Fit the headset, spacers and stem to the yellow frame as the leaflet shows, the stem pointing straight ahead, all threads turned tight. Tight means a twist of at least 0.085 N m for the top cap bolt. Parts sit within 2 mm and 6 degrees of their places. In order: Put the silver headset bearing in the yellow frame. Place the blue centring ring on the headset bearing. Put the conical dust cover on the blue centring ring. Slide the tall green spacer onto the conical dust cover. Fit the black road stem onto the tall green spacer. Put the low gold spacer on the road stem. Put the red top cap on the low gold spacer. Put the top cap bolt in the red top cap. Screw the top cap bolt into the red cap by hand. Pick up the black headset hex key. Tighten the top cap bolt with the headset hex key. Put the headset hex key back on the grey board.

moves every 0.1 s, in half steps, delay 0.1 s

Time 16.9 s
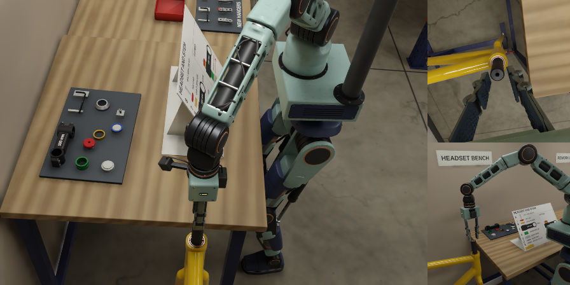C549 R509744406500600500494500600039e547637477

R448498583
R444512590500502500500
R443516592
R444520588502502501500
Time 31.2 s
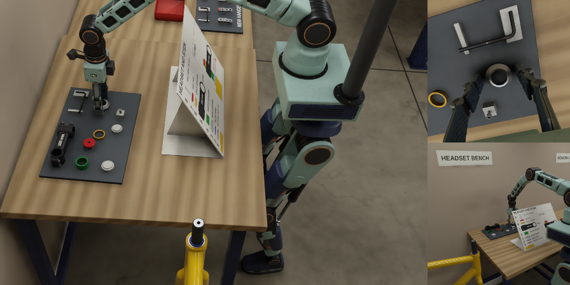C549 R429786534500600500503500600065e499663535

R500500500500500500460
R500500500500500500460
R500500500500500500460
R502500501500500500490
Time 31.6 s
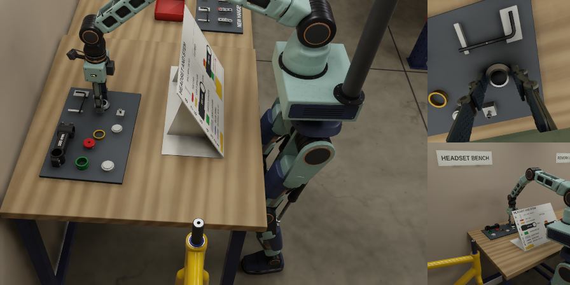C549 R429786534500600500503500600048e499663535

R502500501500500500490
R500488500500500500490
R500466500
R505442489
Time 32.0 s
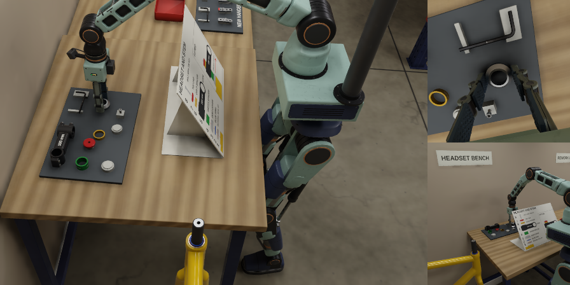C549 R429784535500600500503500600048e499662535

R516428473
R530434452
R542450431
R550466418
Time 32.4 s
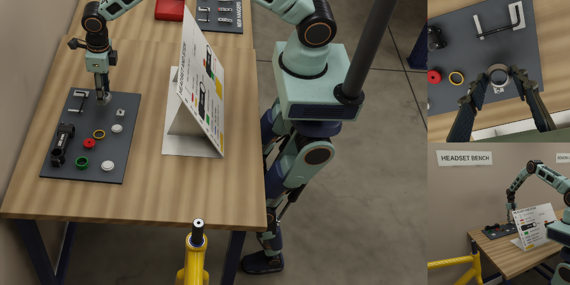C549 R434770527499600500503500600048e505651532

R551472415
R553474413
R553474413
R553474415
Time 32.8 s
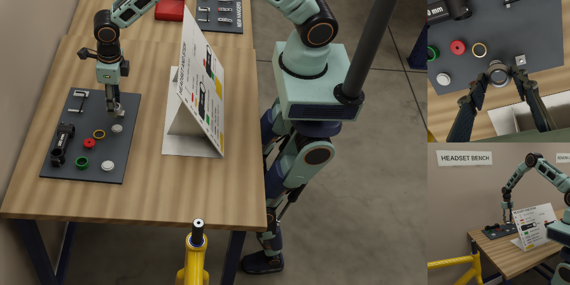C549 R443764511499600501503499600048e513641523

R553472415
R553472415
R550474417
R553474415
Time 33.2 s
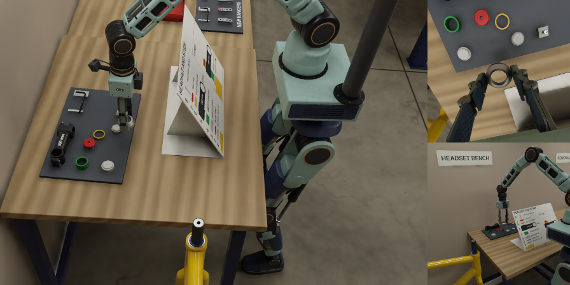C549 R457758490500600501503500600048e521634514

R553474415
R553474415
R551474413
R550474417
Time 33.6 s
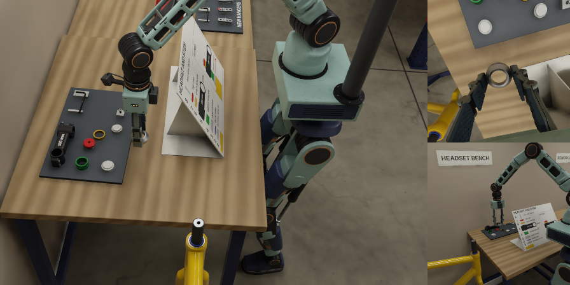C549 R468752471500600501503499600048e529630506

R553474415
R551474415
R551476413
R553482415
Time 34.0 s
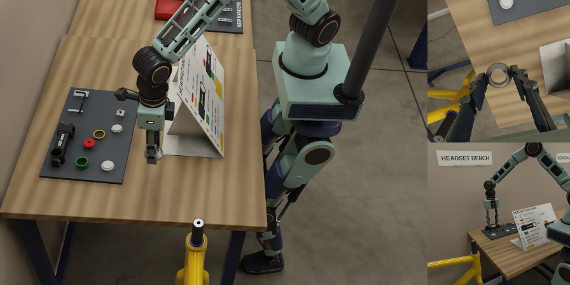C549 R478747454500600500503500600048e536628499

R553486413
R553490413
R554494411
R553498413
